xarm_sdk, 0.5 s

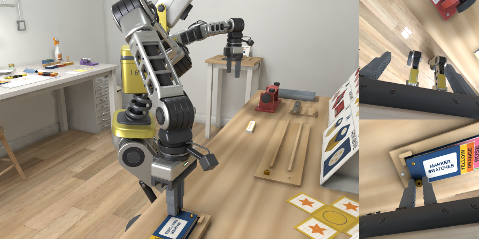R -13 -664 40, 0 0 -100, -60 -80 0, 15. L 375 150 167, 0 0 -100, 0 -100 0, 110. Base. Camera -98 -1232 435, 15 93 -33, 99 -16 1
right.set_servo_cartesian([-12.8, -663.9, 40.2, -180.0, -0.1, -37.1])
right.set_gripper_position(116)
left.set_servo_cartesian([375.2, 149.6, 167.4, 180.0, 0.0, 0.1])
left.set_gripper_position(850)
base.move(0.0, 0.0, 0.0)

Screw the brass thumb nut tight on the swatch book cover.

right.set_servo_cartesian([-12.8, -663.9, 40.1, -179.9, -0.1, -33.9])
right.set_gripper_position(232)
